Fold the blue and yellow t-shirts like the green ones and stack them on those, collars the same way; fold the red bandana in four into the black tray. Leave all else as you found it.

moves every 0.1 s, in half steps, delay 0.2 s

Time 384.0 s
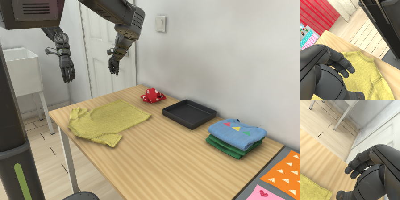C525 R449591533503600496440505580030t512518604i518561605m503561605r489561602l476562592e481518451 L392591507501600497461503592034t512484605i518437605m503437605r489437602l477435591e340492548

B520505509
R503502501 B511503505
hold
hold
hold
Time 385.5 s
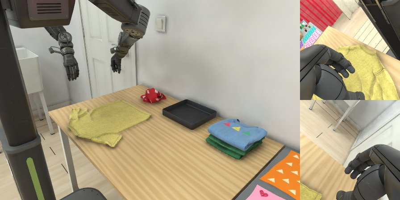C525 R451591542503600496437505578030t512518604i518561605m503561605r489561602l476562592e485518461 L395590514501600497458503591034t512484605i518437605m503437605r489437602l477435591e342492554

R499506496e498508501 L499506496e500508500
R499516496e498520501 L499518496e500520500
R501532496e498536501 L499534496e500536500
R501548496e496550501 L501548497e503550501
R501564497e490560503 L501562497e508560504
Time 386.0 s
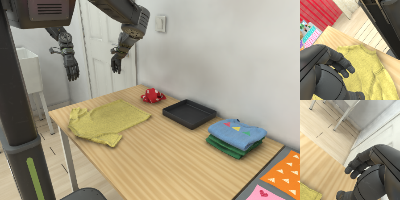C525 R451592542503600496437505578030t512518604i518561605m503561605r489561602l476562592e485519461 L395592514501600497458503591034t512484605i518437605m503437605r489437602l477435591e342493554

R499566498e490564503 L501566497e508562504
R499566498e492564502 L499566498e507564502
R499560496e496562501 L499562498e503562501
R499558496e496560501 L499558496e500560500
R499556496e496558501 L501558496e500558500
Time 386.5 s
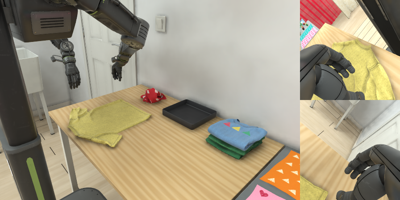C525 R452603542503600496437505578030t512518604i518561605m503561605r489561602l476562592e484530461 L395603514501600497458504591034t512484605i518437605m503437605r489437602l477435591e343503554

R499554496e496556501 L501554496e500556500
R499554496e496556501 L501554497e502554499
R499550498e499554503 L499550498e500552500
R499552498e499556503 L499552498e498554501
R499554498e499558503 L499554496e498558501
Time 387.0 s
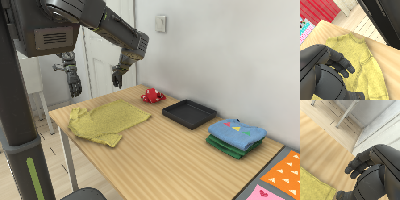C525 R451614542503600496437505578030t512518604i518561605m503561605r489561602l476562592e484541461 L395614514501600497458503591034t512484605i518437605m503437605r489437602l477435591e343515554

R499558496e498560501 L501558497e500560500
R499556496e498560501 L501558497e500560500
R501550496e503556501 L499550498e497556499
R501538497e506546500 L499538498e491546497
R501522497 L499522496
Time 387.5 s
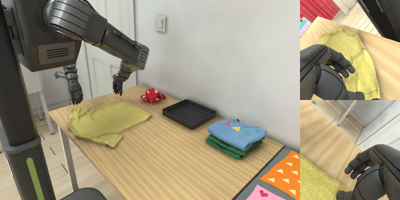C525 R451626542503600496437505578030t512518604i518561605m503561605r489561602l476562592e484553461 L395626514501600497458504591034t512484605i518437605m503437605r489437602l477435591e343526554

hold
hold
hold
hold
L501478497
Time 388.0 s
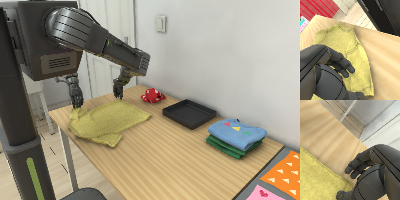C525 R451631542503600496437505578030t512518604i518561605m503561605r489561602l476562592e485558461 L395631514501600497458503591034t512484605i518437605m503437605r489437602l477435591e342532554

L502456499e466486483
L502440499e455482476
L502436499e452482473
L501452497
hold
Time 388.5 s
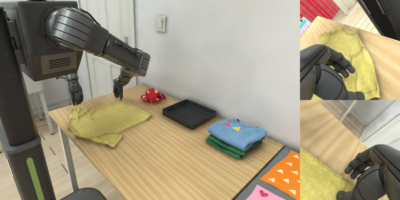C525 R451631542503600496437505578030t512518604i518561605m503561605r489561602l476562592e485558461 L395624514501600497458504591034t512484605i518437605m503437605r489437602l477435591e338530552

hold
hold
L499498498
hold
hold
L503498497499500498500
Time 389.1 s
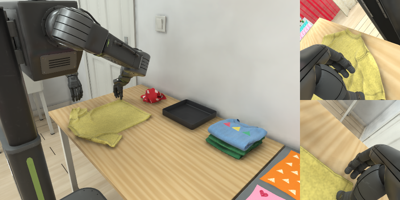C525 R451631542503600496437505578030t512518604i518561605m503561605r489561602l476562592e485558461 L395620515501600497458503591034t512484605i518437605m503437605r489437602l477435591e333528550

L508494493498500494500
L520490490494498487500
L531484486492496480500
L546478486489492472500
L557472489489488464500
L570468495491482459500
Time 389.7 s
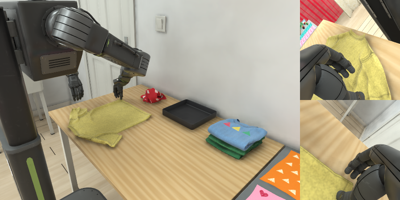C525 R451631542503600496437505578030t512518604i518561605m503561605r489561602l476562592e485558461 L398619514507600494457508590034t512484605i518437605m503437605r489437602l477435591e333528550

L577464505494476454500
L579466519500470454500
L578470536510464457500
L572478555518458463500
L557488568525454473500
